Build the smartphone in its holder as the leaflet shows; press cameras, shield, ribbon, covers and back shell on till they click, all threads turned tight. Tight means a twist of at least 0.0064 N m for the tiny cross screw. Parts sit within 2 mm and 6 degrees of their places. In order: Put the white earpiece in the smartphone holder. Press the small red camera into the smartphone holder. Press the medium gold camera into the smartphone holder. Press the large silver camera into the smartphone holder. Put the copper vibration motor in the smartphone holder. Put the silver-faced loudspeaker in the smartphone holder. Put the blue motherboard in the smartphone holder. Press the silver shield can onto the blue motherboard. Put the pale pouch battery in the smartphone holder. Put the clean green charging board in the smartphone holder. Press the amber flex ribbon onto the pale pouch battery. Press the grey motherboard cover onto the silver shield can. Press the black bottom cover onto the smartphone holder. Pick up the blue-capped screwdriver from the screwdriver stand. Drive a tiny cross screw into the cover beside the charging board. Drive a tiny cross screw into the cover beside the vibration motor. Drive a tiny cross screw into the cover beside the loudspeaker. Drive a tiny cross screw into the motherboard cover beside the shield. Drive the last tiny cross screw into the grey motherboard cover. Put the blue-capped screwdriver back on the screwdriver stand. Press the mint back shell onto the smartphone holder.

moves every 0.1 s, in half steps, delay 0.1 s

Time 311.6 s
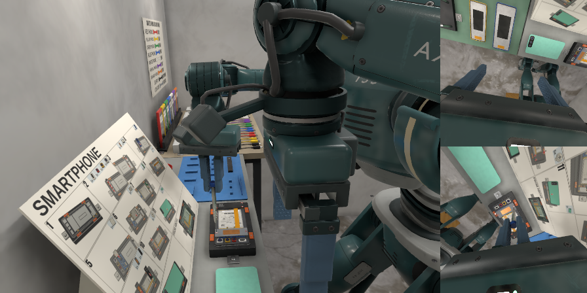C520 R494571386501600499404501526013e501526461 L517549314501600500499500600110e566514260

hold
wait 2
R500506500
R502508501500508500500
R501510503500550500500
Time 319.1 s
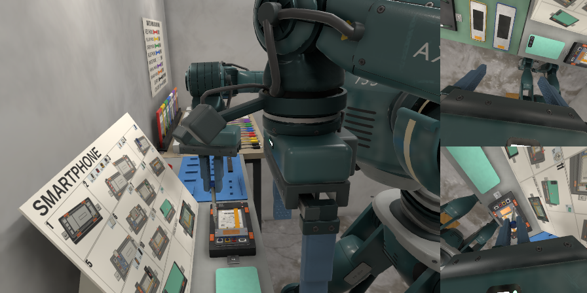C520 R494571386501600500404501527013e501527460 L517549314501600500499500600110e566514260

R503502499
hold
R502502501
R500502500
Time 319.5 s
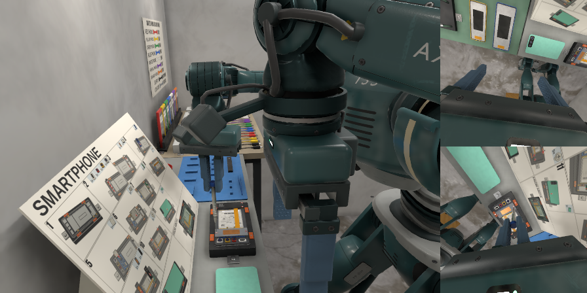C520 R494571386501600500404501527013e501527460 L517549314501600500499500600110e566514260

R500502500
R500502500
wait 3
R502504501
R502508501500508500500
R502508501501550498500
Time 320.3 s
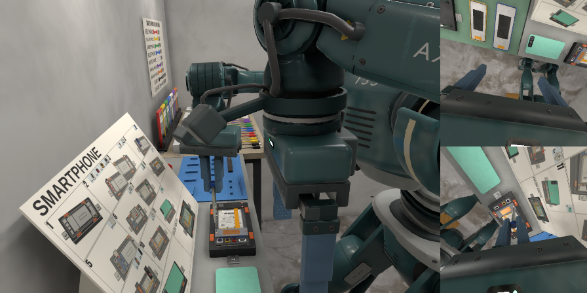C520 R494571386501600499404501527013e501527460 L517549314501600500499500600110e566514260

R501508503499594497500
R501508503501612498500
R502508501501616498500
R502508501501618498500
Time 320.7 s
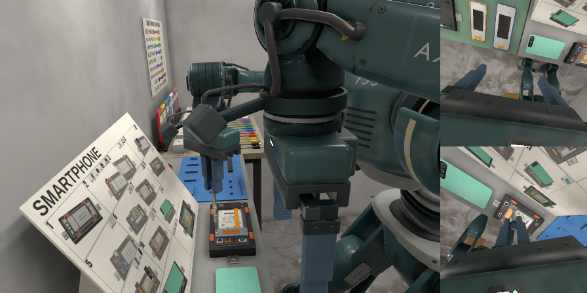C520 R494571386501600499427501569013e501527461 L517549314501600500499500600110e566514260

R502508501501618498500
R502508501501618498500
R500508500501618498500
R500508500501618498500
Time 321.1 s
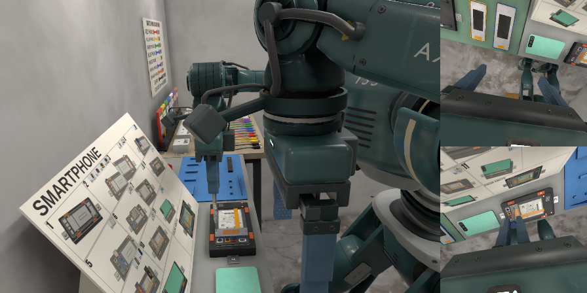C520 R494571386501600499518501598013e501527461 L517549314501600500499500600110e566514260

R502508501500618500500
R502508501500618500500
R499508502501620498500
R499508502501618498500
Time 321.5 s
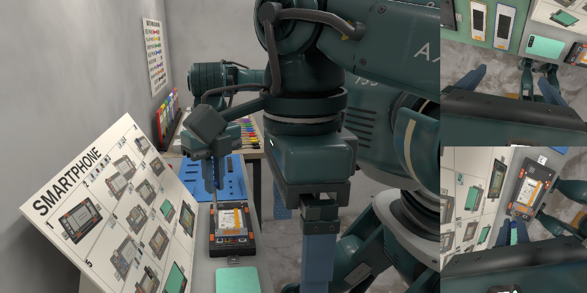C520 R494571386500600499588500547013e501526461 L517549314501600500499500600110e566514260

R500508500501616498500
R500508500501616498500
R502508501501620498500
R502508501501618498500
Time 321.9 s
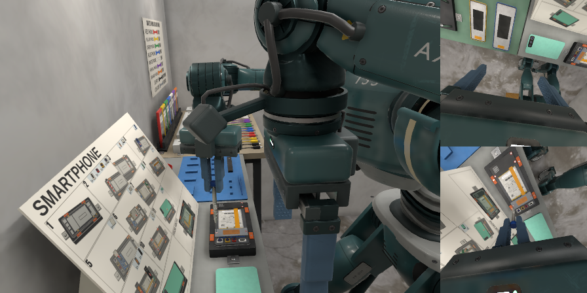C520 R494571386501600499592499461013e501525461 L517549314501600500499500600110e566514260

R502508501501618498500
R500508500501618498500
R500508500501618498500
R502508501501618498500
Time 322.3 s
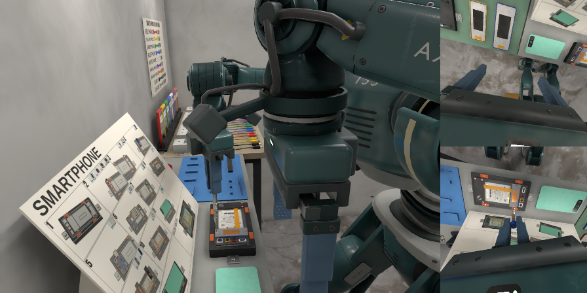C520 R494571386501600499527499404013e501524461 L517549314501600500499500600110e566514260

R502508501501618498500
R499508502501620498500
R499508502501618498500
R499508502501618498500
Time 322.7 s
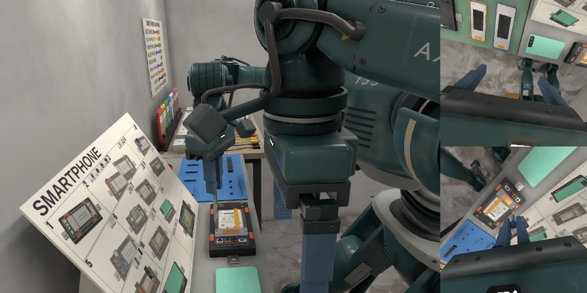C520 R494571386501600499442499419013e501523462 L517549314501600500499500600110e566514260

R499506502501610498500e501486498
R500502500503568499500
R500496500503524499500
R500490500
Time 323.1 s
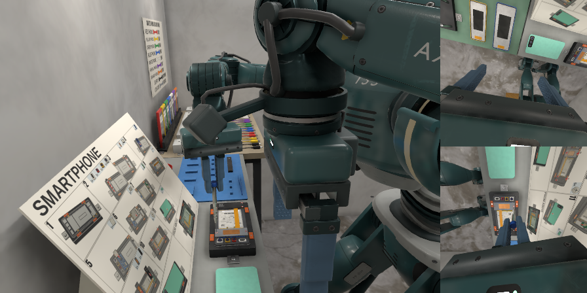C520 R494571386501600499402500478013e501521462 L517549314501600500499500600110e566514260

R500484500
R500488500
hold
hold
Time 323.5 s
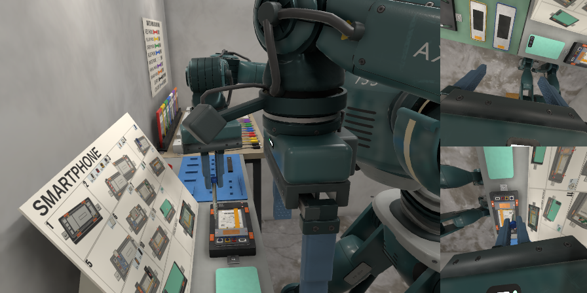C520 R494569386501600500402501480013e502519461 L517549314501600500499500600110e566514260

hold
R500500500500454500500
R500500500500408500500
R500500500500392500500
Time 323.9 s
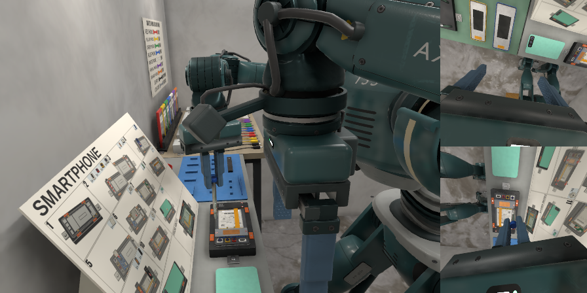C520 R494569386501600500410501457013e502520461 L517549314501600500499500600110e566514260

R500502500500392500500
R498502499500392500500
R498500499500392500500
R500498500497392501500
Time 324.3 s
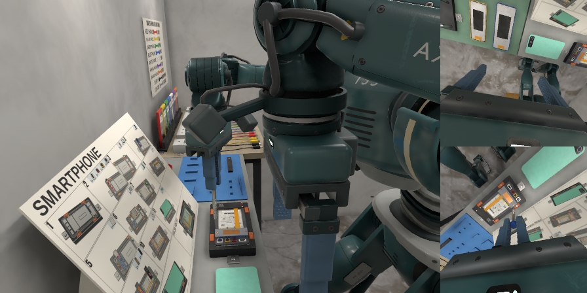C520 R494569386501600500470500405013e501522461 L517549314501600500499500600110e566514260

R500500500497390501500
R500502500500392500500
R500500500502392501500
R498500499500390500500
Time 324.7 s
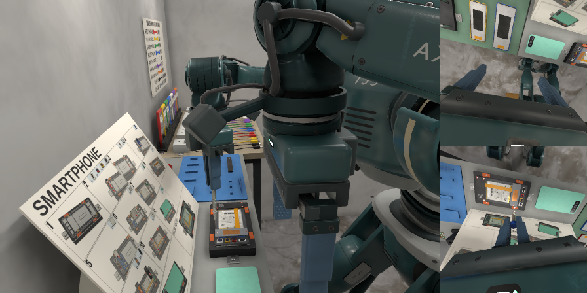C520 R494569386501600499541499409013e501523461 L517549314501600500499500600110e566514260

R500500500500390500500
R500500500500392500500
R500500500500392500500
R498500499500392500500
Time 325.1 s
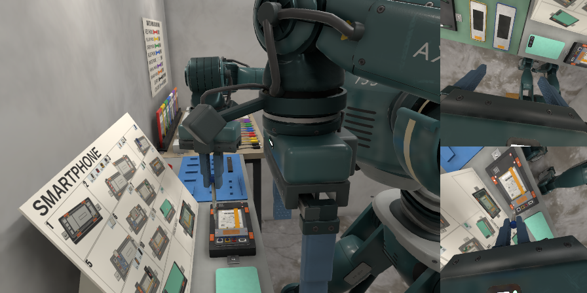C520 R494569386501600500598499480013e501524460 L517549314501600500499500600110e566514260

R500500500500392500500
R500500500500392500500
R500500500498392499500
R498500499498390499500
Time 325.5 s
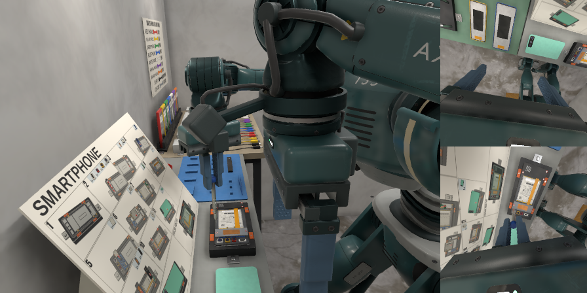C520 R494569386501600500582499558013e501525460 L517549314501600500499500600110e566514260

R498500499500392500500
R500500500500392500500
R500500500500392500500
R499500502499392502500
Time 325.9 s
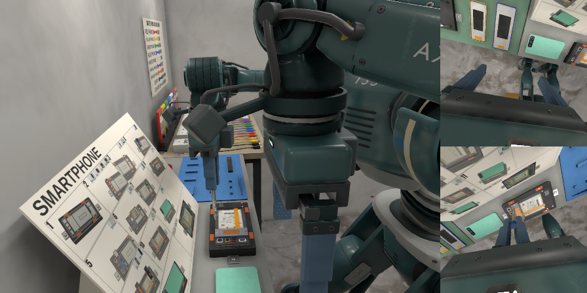C520 R494569386502600499512500599013e501526460 L517549314501600500499500600110e566514260

R500500500499390502500
R500502500500392500500
R498506499502392501500
R498508499500392500500
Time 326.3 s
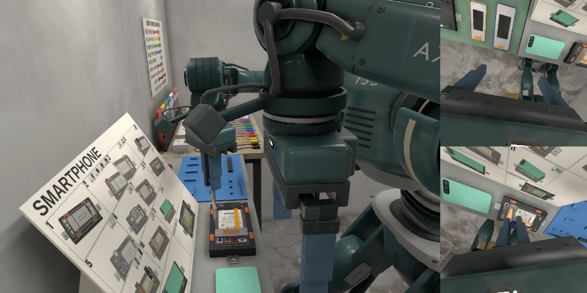C520 R494569386501600499443501582013e501527460 L517549314501600500499500600110e566514260

R500508500500400500500
R502506501500438500500
R504504500500478500500
R504502500
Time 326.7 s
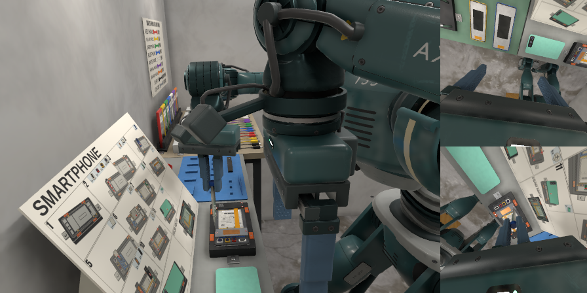C520 R494571386501600499404501527013e501528460 L517549314501600500499500600110e566514260

R502502501
R500502500
R500504500
hold
hold
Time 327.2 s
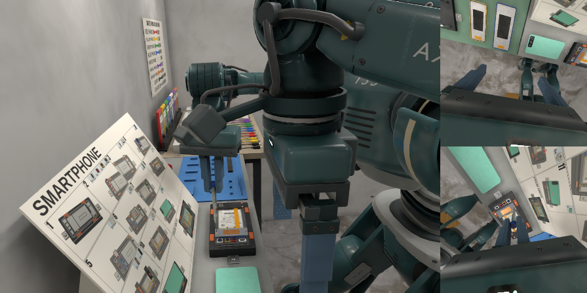C520 R494571386501600499404501527013e501529460 L517549314501600500499500600110e566514260

R502506501
R502508501500508500500
R501508503500548500500
R501508503501592498500
R499508502501614498500
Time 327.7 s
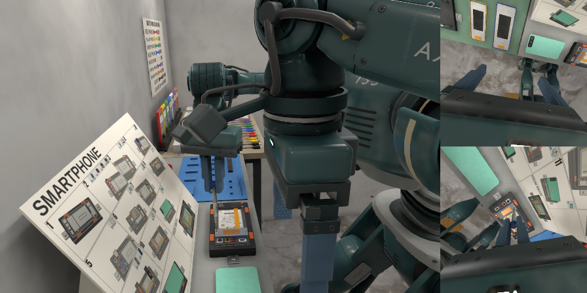C520 R494571386500600499406501533013e501529461 L517549314501600500499500600110e566514260

R499508502501618498500
R499508502501620498500
R502508501501616498500
R502508501501618498500
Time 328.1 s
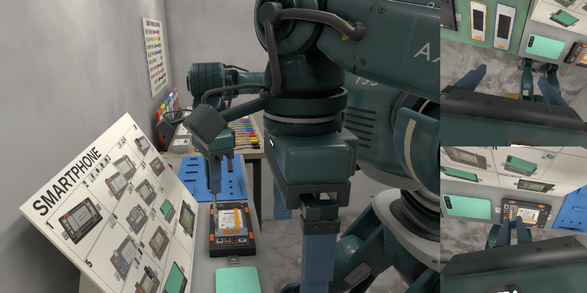C520 R494571386501600499473501596013e501528461 L517549314501600500499500600110e566514260

R500508500501618498500
R500508500501620498500
R500508500501620498500
R502508501500618500500
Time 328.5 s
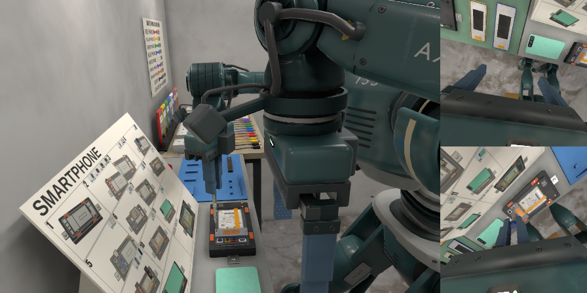C520 R494571386501600499549500587013e501528461 L517549314501600500499500600110e566514260

R502508501500616500500
R500508500501618498500
R500508500501618498500
R502508501501618498500
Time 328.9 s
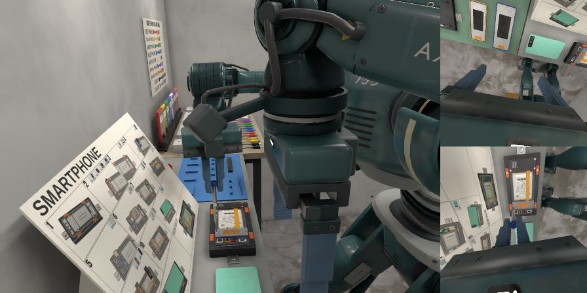C520 R494571386501600499600499505013e501528461 L517549314501600500499500600110e566514260

R502508501501618498500
R502508501501616498500
R500508500501616498500
R502508501501618498500
